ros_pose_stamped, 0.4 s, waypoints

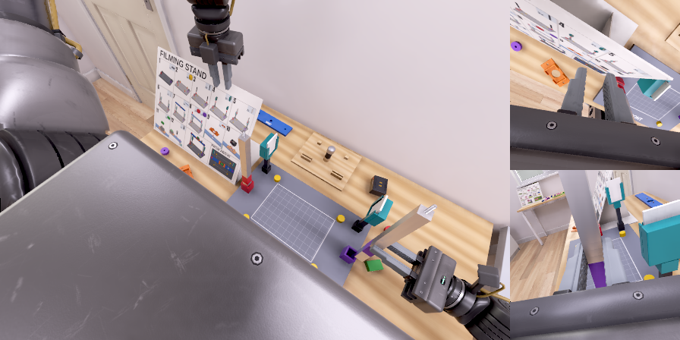R 338 -118 162, 7 100 -7, 100 -8 -6, 19. L 437 389 278, 1 0 -100, 29 -96 0, 22. Base. Camera 105 40 633, 41 30 -86, 59 -81 0
right_pose: {position: {x: 0.3378, y: -0.1179, z: 0.1619}, orientation: {x: -0.550, y: -0.480, z: -0.487, w: 0.480}}
right_gripper: {position: 0.0192}
left_pose: {position: {x: 0.4374, y: 0.3889, z: 0.2778}, orientation: {x: -0.990, y: -0.144, z: -0.004, w: 0.001}}
left_gripper: {position: 0.0217}
base: {forward: 0.0000, left: 0.0000, turn_left: 0.000}

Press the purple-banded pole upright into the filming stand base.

right_pose: {position: {x: 0.3356, y: -0.1105, z: 0.1531}, orientation: {x: -0.506, y: -0.496, z: -0.500, w: 0.498}}
right_gripper: {position: 0.0002}
left_pose: {position: {x: 0.4378, y: 0.3890, z: 0.2779}, orientation: {x: -0.990, y: -0.144, z: -0.003, w: 0.001}}
